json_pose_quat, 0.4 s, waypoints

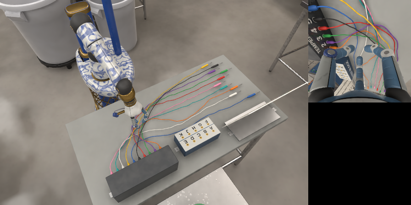R 540 28 1004, 26 7 -96, -79 59 -17, 29, tips 0 -23 147, 19 11 146, -19 11 146. Base. Camera 1084 -131 2007, -51 24 -83, 47 88 -4
{"arm": {"position": [0.540, 0.028, 1.004], "rotation": [0.134, -0.449, 0.883, -0.028], "gripper": 0.029, "thumb": [0.000, -0.023, 0.147], "index": [0.019, 0.011, 0.146], "middle": [-0.019, 0.011, 0.146]}, "base": [0.000, 0.000, 0.000]}

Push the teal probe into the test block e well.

{"arm": {"position": [0.468, 0.110, 1.022], "rotation": [0.073, -0.646, 0.760, -0.030], "thumb": [0.000, -0.022, 0.147], "middle": [-0.020, 0.012, 0.146]}}
